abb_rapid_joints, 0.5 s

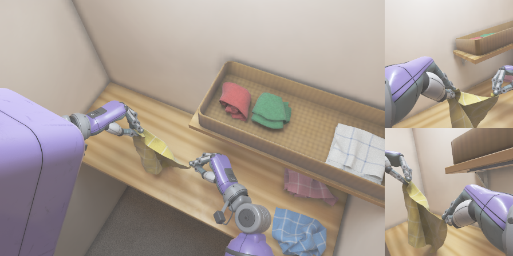R joints 20 24 -11 106 84 -49 -13, 445 -49 987, 1 81 -58, 85 30 43, 0, tips 14 47 123, 23 50 126, 3 46 125, -13 47 122. L joints 33 37 -14 139 38 -77 43, 432 109 1095, 24 -41 -88, -94 13 -31, 0, tips 15 -40 125, 22 -50 126, 4 -48 126, -13 -47 122. Torso joints 505. Base. Camera 183 -213 1748, 42 26 -87, 44 -90 -5
T_ROB_R: MoveAbsJ [20.0,24.3,-10.7,106.4,84.4,-48.7,-12.8], vmax, fine, tool0;
T_ROB_R: g_MoveTo 0.0;
T_ROB_R: Set_thumb [13.6,47.1,123.2];
T_ROB_R: Set_index [22.6,49.6,125.5];
T_ROB_R: Set_middle [3.4,46.3,125.1];
T_ROB_R: Set_ring [-12.8,46.7,121.8];
T_ROB_L: MoveAbsJ [32.6,37.4,-13.8,139.3,38.1,-76.7,42.6], vmax, fine, tool0;
T_ROB_L: g_MoveTo 0.0;
T_ROB_L: Set_thumb [15.0,-40.0,125.0];
T_ROB_L: Set_index [21.9,-50.0,125.6];
T_ROB_L: Set_middle [3.6,-47.8,126.2];
T_ROB_L: Set_ring [-12.8,-46.8,121.9];
Set_torso [505.3];
Set_base [0.0,0.0,0.0];

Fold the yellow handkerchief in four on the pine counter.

T_ROB_R: MoveAbsJ [20.0,24.2,-10.7,106.3,84.6,-48.8,-12.9], vmax, fine, tool0;
T_ROB_R: Set_thumb [16.8,60.4,117.6];
T_ROB_R: Set_index [19.9,39.4,121.1];
T_ROB_R: Set_middle [4.7,41.6,123.0];
T_ROB_R: Set_ring [-12.7,47.4,121.8];
T_ROB_L: MoveAbsJ [32.5,36.9,-13.5,139.3,38.0,-77.1,42.3], vmax, fine, tool0;
T_ROB_L: g_MoveTo 0.2;
T_ROB_L: Set_thumb [17.0,-60.2,117.0];
T_ROB_L: Set_index [19.9,-38.2,120.8];
T_ROB_L: Set_middle [4.6,-41.1,122.8];
T_ROB_L: Set_ring [-12.8,-47.5,121.2];
Set_base [-0.2,0.0,0.0];
